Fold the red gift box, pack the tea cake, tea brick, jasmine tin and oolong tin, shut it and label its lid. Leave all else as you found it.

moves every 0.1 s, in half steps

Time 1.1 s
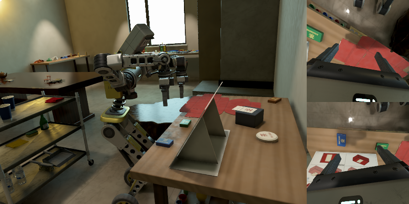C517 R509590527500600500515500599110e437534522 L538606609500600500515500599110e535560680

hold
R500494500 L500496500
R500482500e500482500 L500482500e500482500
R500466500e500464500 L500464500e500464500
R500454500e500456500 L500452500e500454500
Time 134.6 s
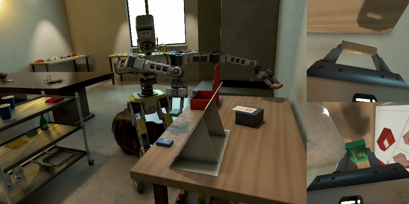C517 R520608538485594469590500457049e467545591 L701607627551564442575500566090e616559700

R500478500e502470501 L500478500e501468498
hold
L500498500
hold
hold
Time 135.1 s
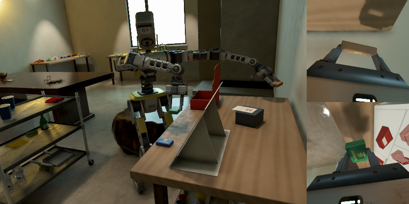C517 R520606538485594469590500457049e467541591 L701605627550564442575500566090e616555699

L500498500
R497498503 L498490499
R490498509500496500500 L491464496501498503500
R481496516502492501500 L483432493505498504500
R471494523502488501500 L478404491507496505500
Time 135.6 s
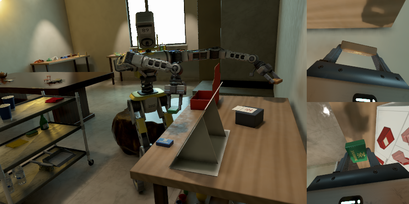C517 R519606540486594469591500459049e463539590 L700600626550565443575500566090e616552701

R467494528503486499500 L475388488506496507500
R465494529504484500500 L473382487506496507500
R464496531504484501500 L469384485508496507500
R466496530502486501500 L463390481507496505500e498454478
R466494530503486499500 L448400475505494504500
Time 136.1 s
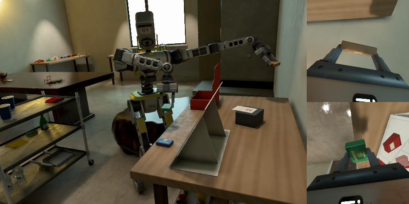C517 R509604548491595469596501473049e448533588 L691566622548572450572500570090e615542699

R465494529504486500500 L425422466502494501500
R465496529504486501500 L408444456498494499500
R467494528502484501500 L398458452497496497500
R466494530502484501500 L395464451497496497500e496484500
R466494530502486501500e457486506 L395466451496496499500e493474491
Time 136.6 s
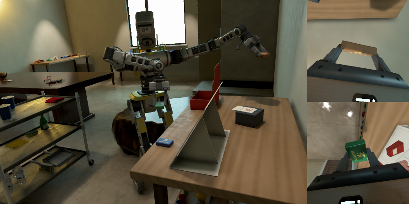C517 R500603556495595470599501488049e435530588 L667551611552571453568499573090e614537700

R465496529502486501500e456486508 L395468451496496499500
R465496527503486499500e456490508 L392470452497496497500
R467496528503486499500 L389474453497500497500
R466494530502486501500 L387484459496506499500
R465494529502484501500 L385496464498512499500
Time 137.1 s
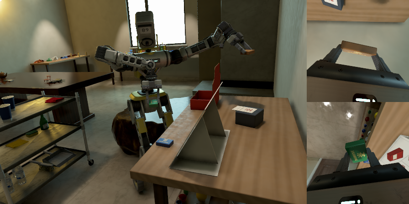C517 R490602564499596471600501501049e422528590 L637543599554568451567500574090e612530694

R465494529502484501500 L383506468500518500500
R466496530500486500500 L382510472500520500500e491482479
R466496530500486500500 L382512472498522499500e489480478
R466494530502484501500 L382512472500522500500e488480471
R465494529502486501500 L382512472499522502500e485480462
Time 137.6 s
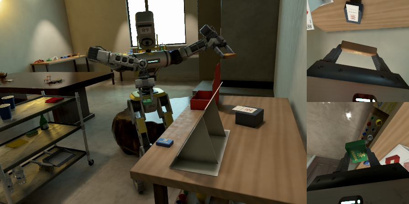C517 R482600571503596472599501515049e410528594 L607546591546567442578500562090e609525687

R465496529500486500500 L382510472499522502500e482478458
R466496530501484498500 L383512474500522500500e478478452
R467496528501484498500 L382512472500522500500e473476448
R467494528500486500500 L382512472498522499500e469476444
R468496526500488500500 L389510475498520499500e465478447
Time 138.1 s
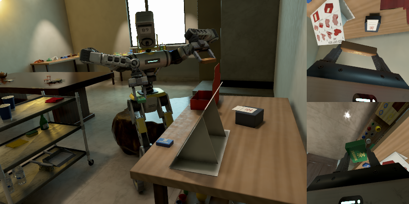C517 R472599580508596473595500530049e397530600 L572549583532567433590500543090e602519673

R474498522502490501500 L415506481500516500500
R483498515502492501500 L445504486500510500500
L476502495
hold
L500500500
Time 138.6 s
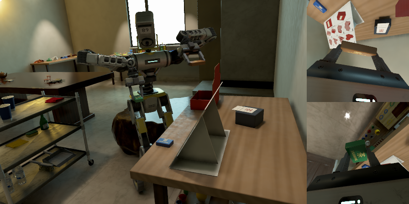C517 R468599583510596474593500536049e392532604 L558551580527567431593500536090e598517666

hold
hold
B500500505
B500500514
L502498501 B500500523
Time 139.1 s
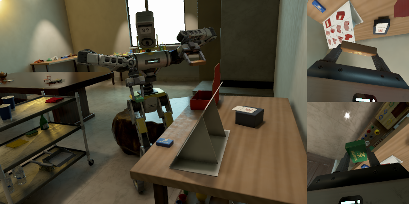C517 R470599583510596475593500537049e393532602 L560551581528567431593500537090e598517668

B500500531
L502498501 B500500538
L502500501 B500500546
R502500501 B500500553
L501500503 B500500559
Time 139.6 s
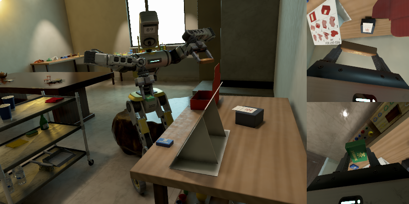C517 R484599582513596476587500549049e408532589 L574551593537567435587500550090e600517686

B500500564
B500500569
B500500574
R502498501 B500500578
B500500580
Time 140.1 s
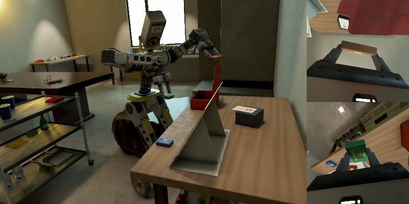C517 R516599586520596481569500572049e439532572 L599551623554567449569500572090e597517718

B500500581
B500500581
B500500581
B500500580
B500500579
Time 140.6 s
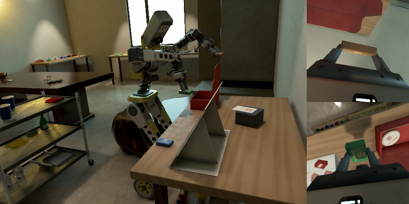C517 R546599601524596488544500590049e477532563 L614551661567567468544500590090e583517751

B500500576
B500500572
R498500499 B500500567
B500500561
B500500555
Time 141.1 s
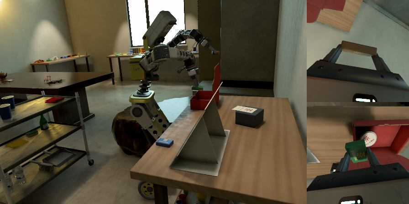C517 R567599620527596495518500598049e511532566 L617551696573567487518500598090e563517774

B500500549
B500500542
B500500535
L501500498 B500500526
R499500497 B500500518
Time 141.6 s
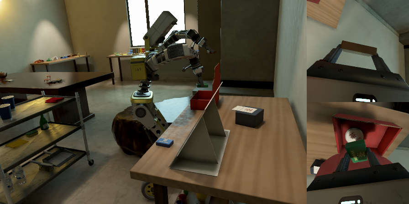C517 R577599634527596499503500600049e529532571 L614551716574567498503500600090e550517785

L501500496 B500500509
L499498497 B495500503
B483500500
B468500500
B459500500
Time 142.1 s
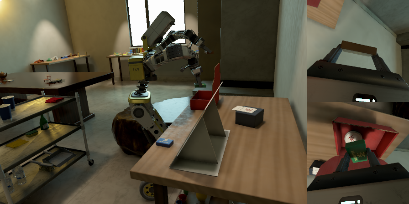C517 R571599635527596500502500600049e524532572 L608551718574567499501500600090e542517786

B462500500
B475500500
L506504500 B491500498
B500500487
B503500470
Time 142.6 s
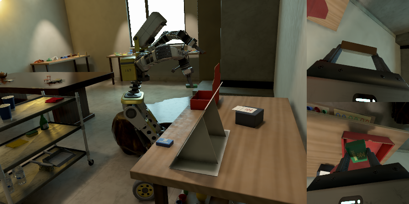C517 R558599635528596499502500600049e511532571 L595550717575567499502500600090e531517785

R499500497 L499498497500502500500 B501500453
R497498497 L498498495 B500500442
B500500436
B500500435
R500500500 B500500439
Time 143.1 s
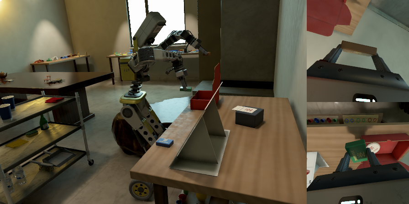C517 R544599615527596493524500597049e484533564 L599551687572567481525500597090e551517769

B499500449
B499500464
B500500482
R501500503 L501498503
R504500501 L502500505
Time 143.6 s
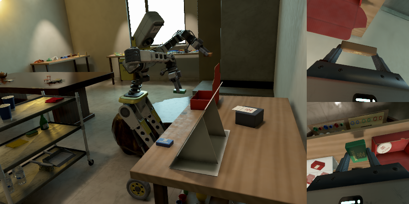C517 R535599607526596490535500594049e469533563 L598551672569567473536500593090e559517759

R502500501
hold
hold
hold
L499502497
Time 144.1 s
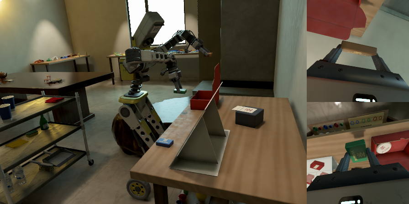C517 R535599607526596490535500594049e470533563 L598551673569567473536500593090e559517760

L492520484
L483544467501502503500
L475564449502502505500
L469578438501502507500
L466584435502502505500e520514424
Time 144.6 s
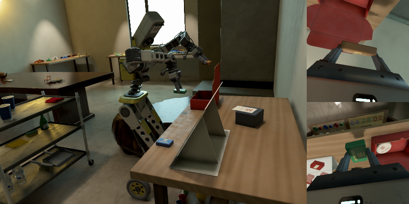C517 R535599607526596490535500594049e470533563 L592566661566570473537500593090e563520749

L466584435502504505500e515516420
L466582435501504507500
L466582435501502507500
L466584435504502506500
L466584435504504506500e501538418
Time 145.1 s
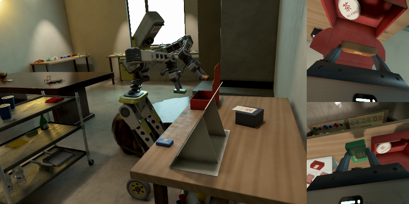C517 R535599607526596490535500594049e470532563 L583590643562574474539499592090e567528726

L467584437502504505500
L471582443500502504500
L480570464500502504500
L492552488
L498528499
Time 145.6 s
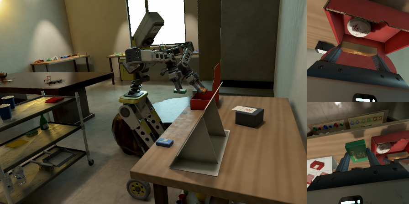C517 R535599607526596490535500594049e470533563 L577607633559577474541500591090e566539711

hold
hold
hold
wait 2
L500520500e499506493
L500544500e500522489
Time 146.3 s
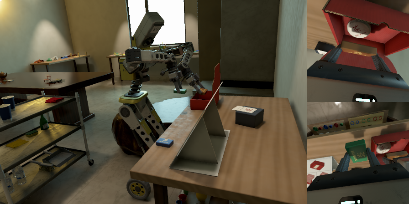C517 R535599607526596490535500594049e470532563 L577610633559577474541500591090e566541710

L498562499e501536487
L498570499e499538487
L498560499
L500542500
L500526500
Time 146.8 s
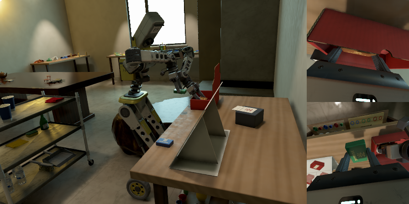C517 R535599607526596490535500594049e470533563 L577626632559577474541500591090e566550707

L499516502
L499508502
hold
hold
L500500500500500500500
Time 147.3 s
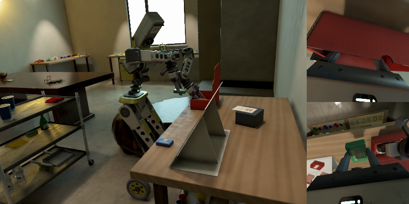C517 R535599607526596490535500594049e470533563 L577627632560576473541500591090e566551707

hold
hold
hold
L500500500500500500510
L500500500500500500508
hold
